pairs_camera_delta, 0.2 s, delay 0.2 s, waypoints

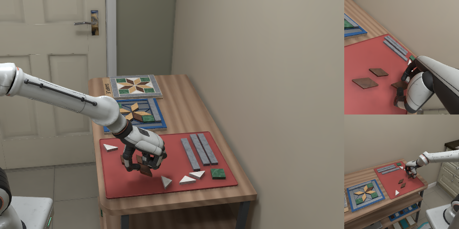R -91 186 1350, -6 86 50, 95 -11 30, 13, tips 25 41 155, 25 88 157, 9 62 90, -14 58 81, -31 59 73. Base. Camera 891, 6 -86 -50

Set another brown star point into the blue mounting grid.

position x=-20 y=-40 z=+56 rotation rx=+0.8 ry=-12.9 rz=-7.4 grip=-13 thumb thumb_x=+1 thumb_y=+7 thumb_z=-2 index index_x=+1 index_y=-6 index_z=-3 middle middle_x=+0 middle_y=+1 middle_z=-1 ring ring_x=-1 ring_y=+3 ring_z=-2 little little_x=+0 little_y=+1 little_z=-1 | base forward=+0 left=+0 turn_left=+0.0
